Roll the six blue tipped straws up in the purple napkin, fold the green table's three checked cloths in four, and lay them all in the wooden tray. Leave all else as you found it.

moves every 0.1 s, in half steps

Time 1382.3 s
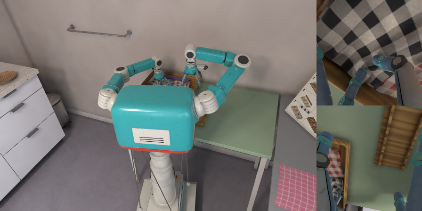C539 R536715574503599510413508451126t500427623i592500612m500573623r408500612e602677547 L484764643502600505533494594017t500516623i595500610m500485623r405500610e423708598

L504508495
L502508497
L502508497
L502508497
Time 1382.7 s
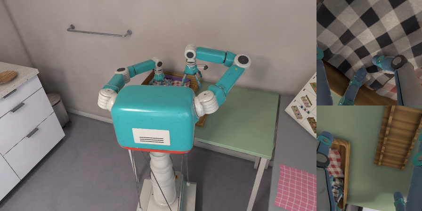C539 R536715574503599510413508450126t500427623i592500612m500573623r408500612e602677547 L484767642503600504533495594017t500516623i595500610m500485623r405500610e424709598

L502508497
L502508497
L502506497
L498496499
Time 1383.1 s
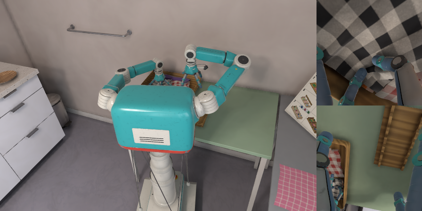C539 R536715574503599510413508450126t500427623i592500612m500573623r408500612e602677547 L485768642503600505533495594016t500515623i595500610m500486623r405500610e425710597

L498496499m500499501
hold
L501498498
hold
Lm500499500
hold
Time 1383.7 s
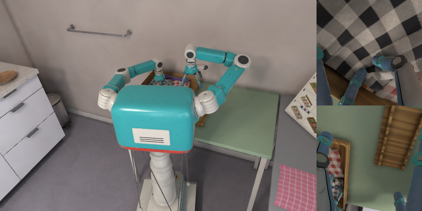C539 R536715574503599510413508451126t500427623i592500612m500573623r408500612e602677547 L485768642503600504533495594016t500515623i595500610m500485623r405500610e425710597

L500492497
L500486497m500498501
L500476500
L500468500m500500501
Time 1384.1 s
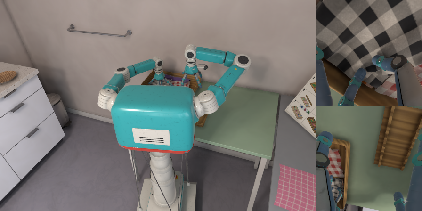C539 R536715574503599510413507450126t500427623i592500612m500573623r408500612e602677547 L485764642503600504533495594018t500515623i595500610m500484624r405500610e424709598

L498464499502498501500m500501500
L497464498
L496466499500494500500
L494470498500490500500
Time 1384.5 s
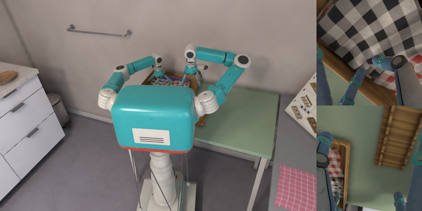C539 R536715574503599510413508450126t500427623i592500612m500573623r408500612e602677547 L484758642502600505530495595017t500515623i595500610m500485624r405500610e423705598

L492474497500488500500
L492474497501486498500
L494474498501486498500
L494474498501486498500
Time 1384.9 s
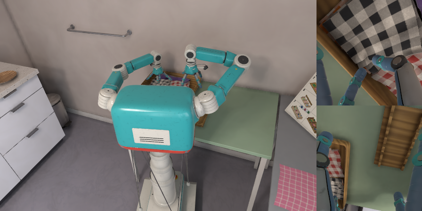C539 R536715574503599510413508450126t500427623i592500612m500573623r408500612e602677547 L483753642502600506519494598017t500515623i595500610m500485624r405500610e421703599

L491474498501486498500
L491474498501486498500
L492476497501488498500
L494476498501488498500
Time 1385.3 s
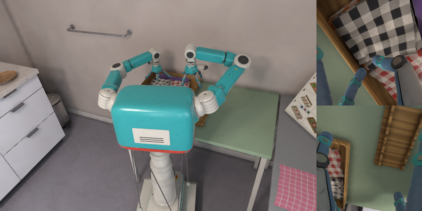C539 R536715574503599510413507451126t500427623i592500612m500573623r408500612e602677547 L481748642503600507509492599017t500515623i595500610m500485624r405500610e419701599

L493476499500488500500
L493478499500488500500
L494482498501490498500
L497486498501494498500
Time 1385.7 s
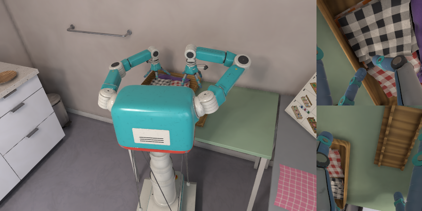C539 R536715574503599510413507451126t500427623i592500612m500573623r408500612e602677547 L480744642503600508501492600017t500515623i595500610m500485624r405500610e417699599

L497492498500496500500
L498494499
hold
hold
L498494496501498498500t500502500m500498500
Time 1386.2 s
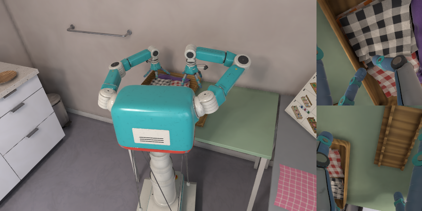C539 R536715574503599510413508451126t500427623i592500612m500573623r408500612e602677547 L479743642503600508500492600017t500515623i595500610m500485624r405500610e417699599

L495488494500492497500t500510500m500490500
L491484493500488497500t500518500m500481500
L489480494501484496500t500524500m500475500
L488476493502480494500t500526500m500473500
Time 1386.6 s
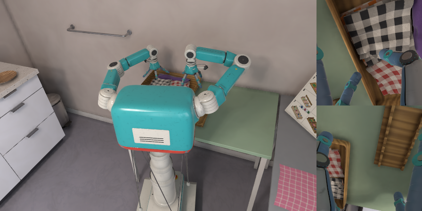C539 R536715574503599510413507450126t500427623i592500612m500573623r408500612e602677547 L478741641505599509491492599051t500533624i595500610m500469624r405500610e414698599

L485474491502478494500t500526499m500472499
L484474488501478496500t500526499m500472499
L485474491499478494500t500523500m500475499e474486498
L485474491501478493500t500514500
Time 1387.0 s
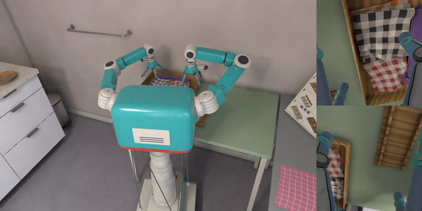C539 R536715574503599510413507450126t500427623i592500612m500573623r408500612e602677547 L475735640508599511474492596119t500567624i595500610m500434624r405500610e408696599

L485474491502478494500
L485474491502478494500
L486474489502478494500
L486472489499478494500
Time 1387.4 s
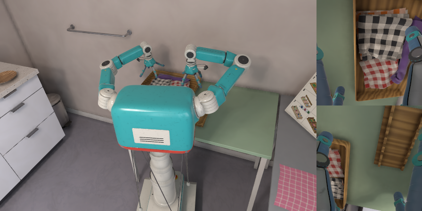C539 R536715574503599510413507450126t500427623i592500612m500573623r408500612e602677547 L472730638511598514457492590126t500573623i595500610m500427623r405500610e403694599

L486474492499480494500
L486474492502478494500
L486474489502478494500
L485472491502478494500
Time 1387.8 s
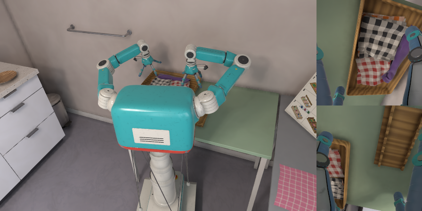C539 R536715574503599510413507451126t500427623i592500612m500573623r408500612e602677547 L468725637513598517443494582126t500573623i595500610m500427623r405500609e399692598

L486474489501478493500
L486476489501478493500
L486478489501480493500
L486480489501480493500
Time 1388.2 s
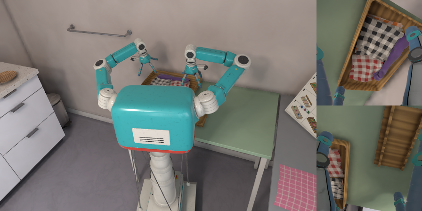C539 R536715574503599510413507450126t500427623i592500612m500573623r408500612e602677547 L465720635515597520430497571126t500573623i595500610m500427623r405500609e394691597

L486484489501480493500
L486486489500480490500
L487486487501480488500
L487486487500480490500
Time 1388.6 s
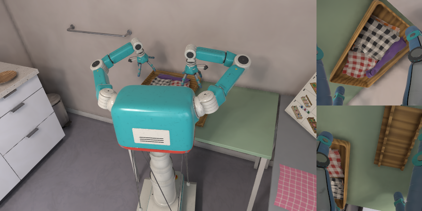C539 R536715574503599510413507450126t500427623i592500612m500573623r408500612e602677547 L463718633518596522420501561126t500573623i595500610m500427623r405500609e389691595

L487486487500480490500
L487488487500480490500
L487488487500480490500
L487486487501480488500
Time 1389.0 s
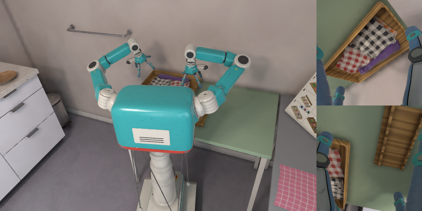C539 R536715574503599510413507450126t500427623i592500612m500573623r408500612e602677547 L460715630522594526412508546126t500573623i595500610m500427623r405500609e384691594

L487486487501480488500
L489488489500482490500
L490490490501484493500
L491490493499488494500
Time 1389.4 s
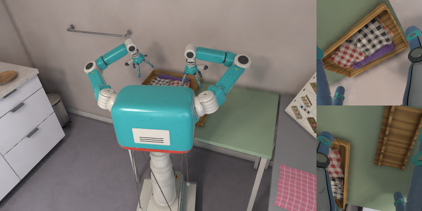C539 R536715574503599510413507450126t500427623i592500612m500573623r408500612e602677547 L458713629526592530407515534126t500573623i595500610m500427623r405500609e380691592

L494492495501492496500
L498494496500496497500
L500496497
L500498497500500500500
